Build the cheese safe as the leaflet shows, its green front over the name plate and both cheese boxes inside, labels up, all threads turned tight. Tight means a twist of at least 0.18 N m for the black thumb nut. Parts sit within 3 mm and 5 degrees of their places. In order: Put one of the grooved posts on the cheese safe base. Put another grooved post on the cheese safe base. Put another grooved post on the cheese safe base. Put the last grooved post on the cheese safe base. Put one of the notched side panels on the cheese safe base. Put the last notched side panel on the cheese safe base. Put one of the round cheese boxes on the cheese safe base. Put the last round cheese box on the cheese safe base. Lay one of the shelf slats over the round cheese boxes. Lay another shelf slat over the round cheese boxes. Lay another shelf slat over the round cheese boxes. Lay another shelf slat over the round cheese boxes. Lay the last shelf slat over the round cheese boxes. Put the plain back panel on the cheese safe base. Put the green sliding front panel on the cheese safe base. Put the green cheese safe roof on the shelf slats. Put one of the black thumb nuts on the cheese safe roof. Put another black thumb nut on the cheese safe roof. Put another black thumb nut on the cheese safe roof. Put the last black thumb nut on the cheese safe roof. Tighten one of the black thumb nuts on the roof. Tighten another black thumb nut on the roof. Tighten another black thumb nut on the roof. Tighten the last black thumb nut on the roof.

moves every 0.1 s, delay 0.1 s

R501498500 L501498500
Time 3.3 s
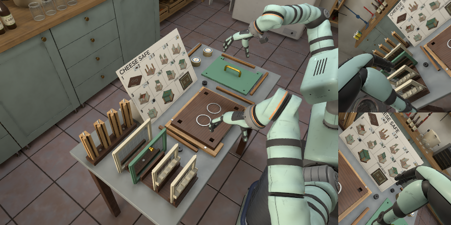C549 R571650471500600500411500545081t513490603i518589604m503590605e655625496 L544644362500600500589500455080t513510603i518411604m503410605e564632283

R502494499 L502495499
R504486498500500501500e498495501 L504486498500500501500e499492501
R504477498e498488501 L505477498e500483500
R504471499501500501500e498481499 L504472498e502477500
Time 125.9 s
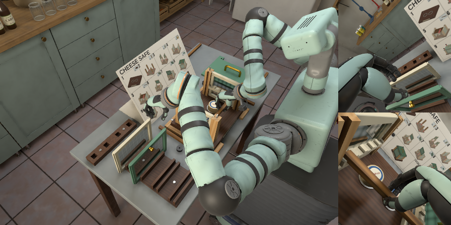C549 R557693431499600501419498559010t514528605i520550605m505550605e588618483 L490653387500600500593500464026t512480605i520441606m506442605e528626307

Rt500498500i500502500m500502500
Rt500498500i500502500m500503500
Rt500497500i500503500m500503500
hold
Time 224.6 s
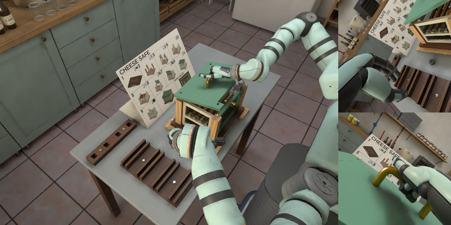C549 R540666442457590510430460559000t554580566i520538547m504538545e631617470 L506653353500600500546499411026t513480605i520441606m505442606e541626265

R502504499
R503505499
hold
R502499500e499499499
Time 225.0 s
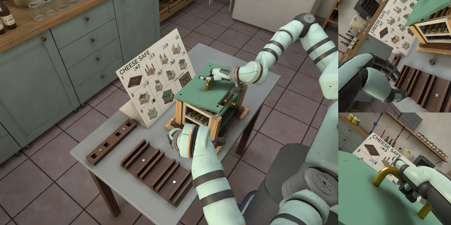C549 R540669442457590510430460559000t554580566i520538547m504538545e630619471 L506653353500600500546499411026t513480605i520441606m505442606e541626265

Re499499499
hold
hold
R502501500501500501500
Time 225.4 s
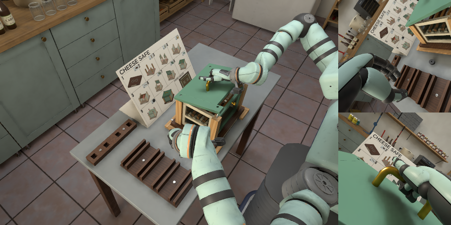C549 R540669442457590510430460559000t554580566i520538547m504538545e630618471 L506653353500600500546499411026t513480605i520441606m505442606e541625265

R502504500501500502500
R502506500504500505500
R504506499507500508500
R504504498506500508500
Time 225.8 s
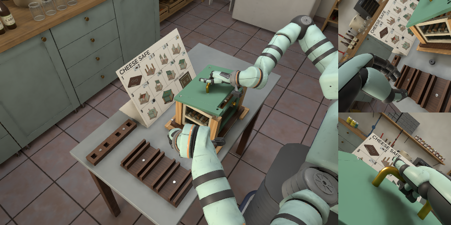C549 R540672442452586514432453557000t554581566i520538547m504538545e629621471 L506653353500600500546499411026t513480605i520441606m505442606e541625265

R503503498503500506500
R502502499503500504500
R502502500504500504500e495505499
R502502500504500504500
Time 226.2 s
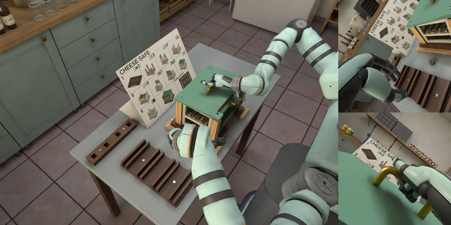C549 R540674442445581519437444554000t554580566i520538547m504538545e627625472 L506653353500600500546499411026t513480605i520441606m505442606e541625265

R502502500503500504500
hold
hold
R502498499
